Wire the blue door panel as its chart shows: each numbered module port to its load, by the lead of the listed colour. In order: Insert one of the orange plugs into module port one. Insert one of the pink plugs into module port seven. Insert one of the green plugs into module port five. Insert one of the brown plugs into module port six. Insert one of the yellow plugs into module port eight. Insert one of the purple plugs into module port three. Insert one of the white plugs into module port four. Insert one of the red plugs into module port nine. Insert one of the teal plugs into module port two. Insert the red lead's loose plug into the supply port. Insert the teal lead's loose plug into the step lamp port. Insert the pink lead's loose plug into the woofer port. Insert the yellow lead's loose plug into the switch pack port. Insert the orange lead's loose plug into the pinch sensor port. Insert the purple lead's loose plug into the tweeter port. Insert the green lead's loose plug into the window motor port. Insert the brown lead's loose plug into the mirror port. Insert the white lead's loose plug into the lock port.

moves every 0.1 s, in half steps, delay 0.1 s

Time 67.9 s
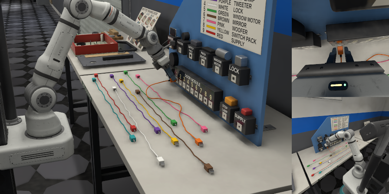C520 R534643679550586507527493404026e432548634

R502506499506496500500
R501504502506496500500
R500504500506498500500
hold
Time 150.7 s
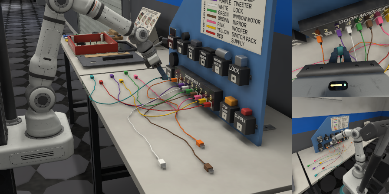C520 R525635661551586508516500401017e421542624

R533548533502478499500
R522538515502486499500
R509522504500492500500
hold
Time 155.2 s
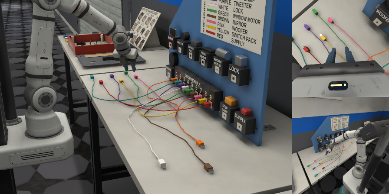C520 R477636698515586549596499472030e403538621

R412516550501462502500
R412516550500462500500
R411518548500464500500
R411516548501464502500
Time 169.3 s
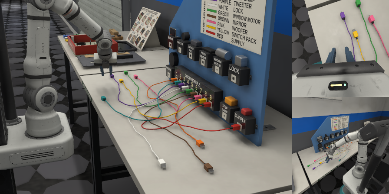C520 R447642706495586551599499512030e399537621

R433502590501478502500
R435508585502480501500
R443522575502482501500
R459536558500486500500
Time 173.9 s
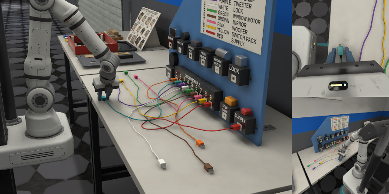C520 R450657654478586547591500542030e402537614

hold
hold
hold
hold
R500496500
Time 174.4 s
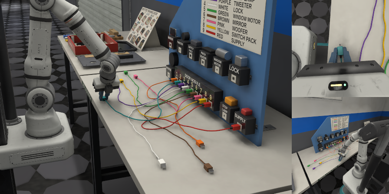C520 R450658654478586547591500542017e403537614

R503480497500506500500
R511460493500514500500
R533452475500524500500
R558458454500530500500
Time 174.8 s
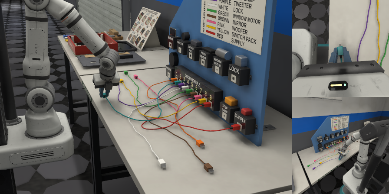C520 R452652653481586548593500536017e398537613

R577470439500534500500
R585482430500536500500
R588488427500536500500
R590488427500536500500
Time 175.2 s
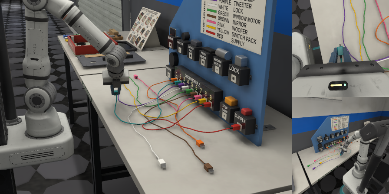C520 R471646638496585552600501507017e401537611

R592488426498536499500
R592488424498538499500
R590488425500538500500
R590488425500536500500
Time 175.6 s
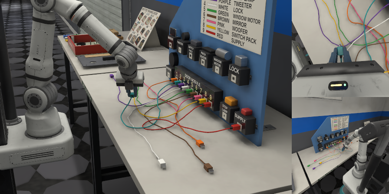C520 R488643624508586551599500484017e408538609

R592488424499536498500
R592488424499536498500
R590488425500538500500
R590488425498538501500
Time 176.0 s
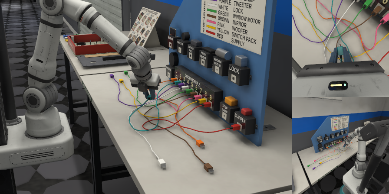C520 R510640606523585547589501455017e420541602

R590488425498536499500
R589488423499536498500
R589488423500538500500
R589488423500538500500
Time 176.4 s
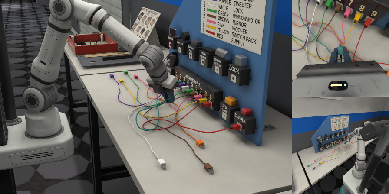C520 R526638591533586540576501435017e428545598

R590488425499536498500
R590488425499536498500
R587494428499536498500
R584504435499536498500
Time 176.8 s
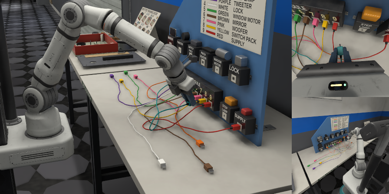C520 R545635575542586529556501417017e439551592

R577526453499534498500
R567544472500532500500
R547548490500524500500
R529542499499516498500
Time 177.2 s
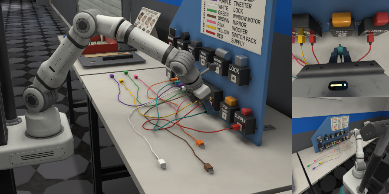C520 R562642566548586518533501406017e452561588

R513524503
hold
hold
hold
hold
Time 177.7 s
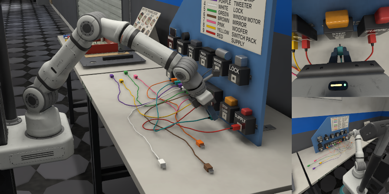C520 R563646566550585516530500405017e453562588

R514500505
R527500507498502501500
R529502509
R522500507499500498500
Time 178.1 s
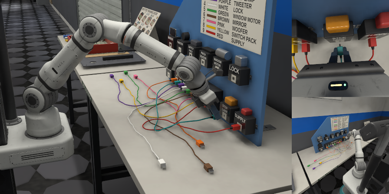C520 R567646568549586515530500405017e455563588

R518498506
R517498508
R517498508
R519498508
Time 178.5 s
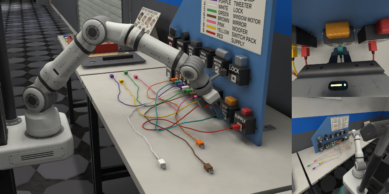C520 R570646568549586515530499405017e458566589

R519498508
hold
R507498504
R505498503
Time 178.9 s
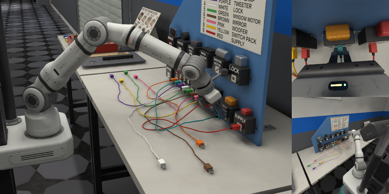C520 R571646568549586515530499405017e459567589

R501498502
R496498501
hold
hold
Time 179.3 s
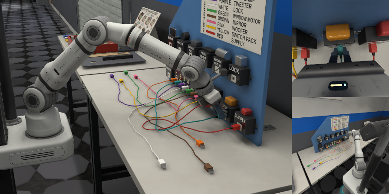C520 R571646568550585515530499405017e458566589

R498498501500500500500
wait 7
R500498500500500500513
hold
hold
R498500501
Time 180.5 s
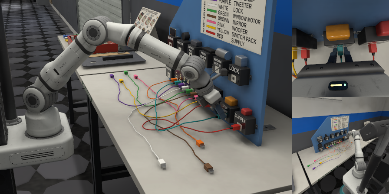C520 R571645568550585514529499404026e458566589

hold
R492488500
R484470502500498500500
R469460523500492500500
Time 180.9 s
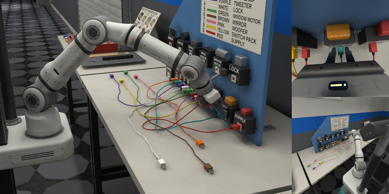C520 R570645569550585515530499404030e457565589

R457464557501484502500
R452476585501476502500
R452490599500472500500
R453500603500472500500
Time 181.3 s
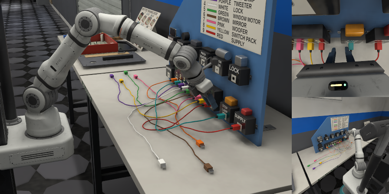C520 R561637582547586521542499409030e447556595

R454500607500472500500
R454500607501472502500
R451500606501470502500
R451500606502470501500
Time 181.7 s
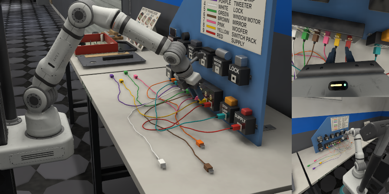C520 R552638602543586529558499418030e442551601

R453498605502472499500
R453500605500472500500
R453500605500470500500
R453498605501470502500
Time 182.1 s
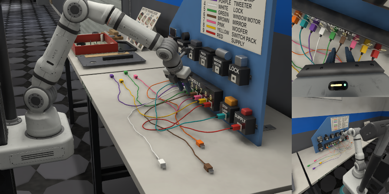C520 R540638627535586539576499435030e435547610

R451498606501472502500
R451500606501472502500
R451498604502472499500
R451500604502470499500
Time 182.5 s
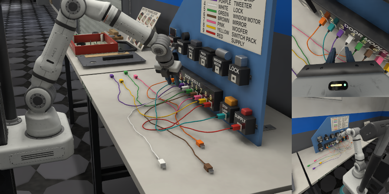C520 R531637647526586544587499450030e432546615

R451500604500470500500
R453500603501472502500
R453498603501472502500
R451498604500472500500
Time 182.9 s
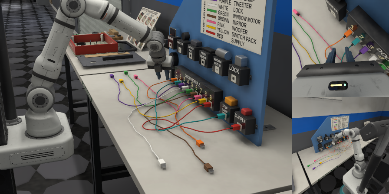C520 R519638672515586549596500472030e430545623

R451500604500472500500
R451500604502472499500
R453500603502470501500
R450498602501470502500
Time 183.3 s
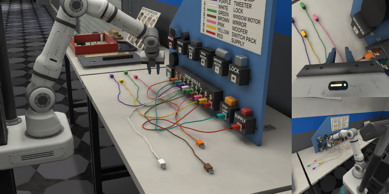C520 R508638695504586551600499493030e430547631

R450498602500472500500
R450498602502472499500
R452498601502472499500
R454504601500472500500
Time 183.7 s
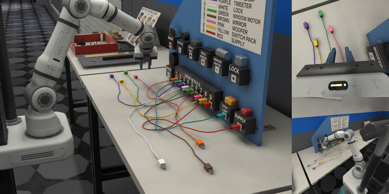C520 R497637717493586551599500514030e431550640

R452508599501472502500
R460526585501476502500
R471552561502484499500
R482560536502490499500
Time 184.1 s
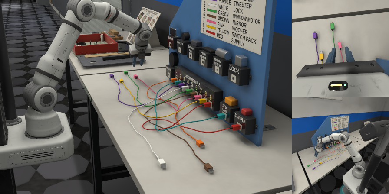C520 R488640735484586548595500531030e433554649

R491552515
R499532502
R501514498
hold
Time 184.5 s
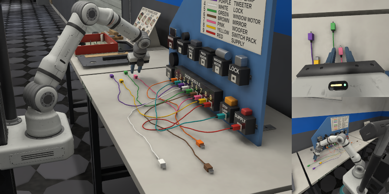C520 R486651739482586548593500536030e436558654

hold
hold
R500512500
R501526498500498500500
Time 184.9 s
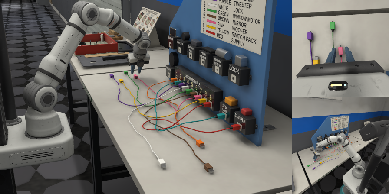C520 R486651739482586548593500536030e437559655

R501532498
R501526498
hold
R500504500
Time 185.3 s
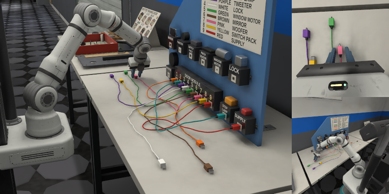C520 R486657739481586548593500536030e438561656

hold
hold
R498500501500500500470
hold
hold
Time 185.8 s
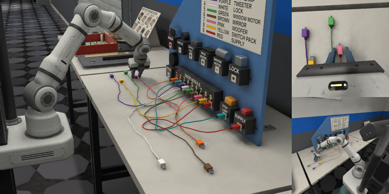C520 R486658739481586548593500536027e438561656

hold
hold
hold
R502490499500504500500
R502474499500512500500
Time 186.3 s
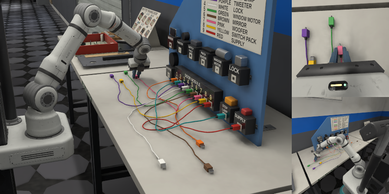C520 R486658739481586548593500536015e438561656

R502452499500520500500
R504430499500528500500
R507422496500536500500
R510426489500538500500
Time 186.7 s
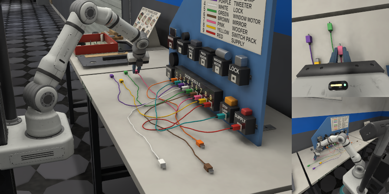C520 R487648739488586550597500523015e434556652

R512436482500538500500
R517448477500538500500
R522458472500540500500
R523468463500540500500
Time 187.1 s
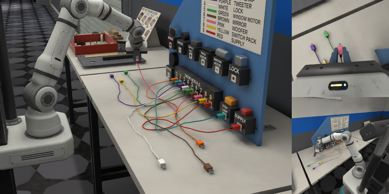C520 R490634736503586552600500494015e426549645

R528478456500538500500
R531488451500538500500
R534496448498540501500
R531496446498540501500
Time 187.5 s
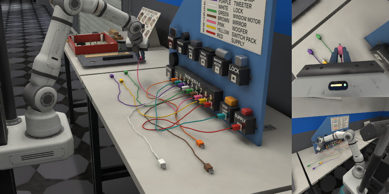C520 R497629725519586548593500462015e421545638

R531496444500538500500
R533496444500538500500
R533498446500540500500
R532502448498540501500
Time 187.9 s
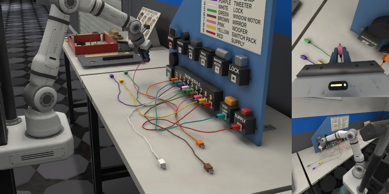C520 R503628715531586542580501440015e419544635

R532508455498538501500
R532518465499534498500
R531530475499534498500
R529538484500532500500
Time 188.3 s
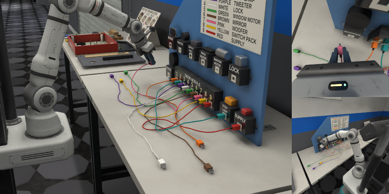C520 R510630705541586531560500420015e419543634

R529544492500530500500
R530550496500530500500
R525548502500526500500
R519540503500520500500
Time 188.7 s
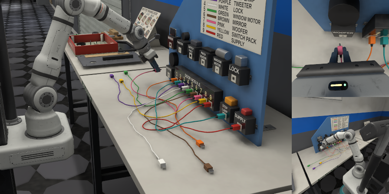C520 R517641703548586519538500408015e426548640

R513524501500514500500
R506510500
hold
hold
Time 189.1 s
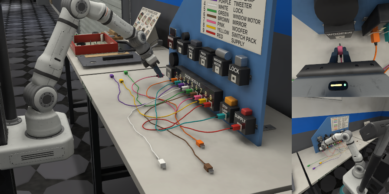C520 R520646703549586515530500405015e428549643

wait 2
R504496499500498500500
R510494499500494500500
R513496501
R513498503
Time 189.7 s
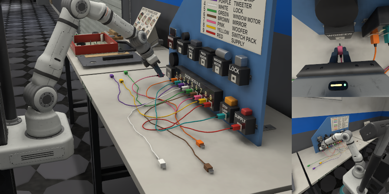C520 R521645703549586516532500405015e429549642

R514500507
R516500506
R518500506
R516498504
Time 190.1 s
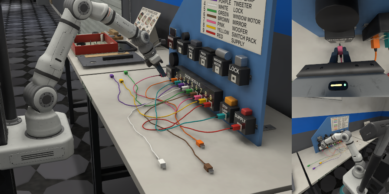C520 R524645704548586517533500406015e431551644

R516498504
R518498506
R515496509
hold
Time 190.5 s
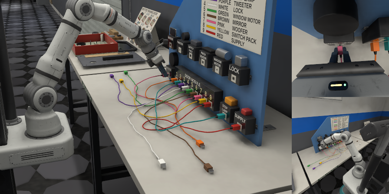C520 R526645704547587516532499405015e433552645

R508496506
R503496505
R501496504
R497496503
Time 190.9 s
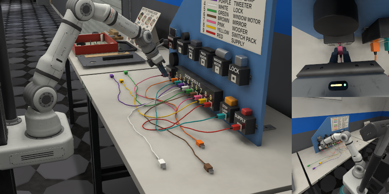C520 R526645705547587516532499405015e433552645

hold
hold
hold
R503494505502498501500
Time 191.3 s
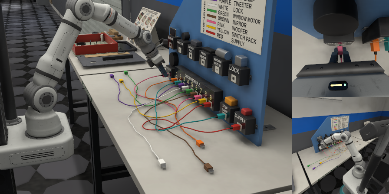C520 R526645704548586516532500405015e432552644

R508494506
R510494508502500499500
R512496507
R508496506
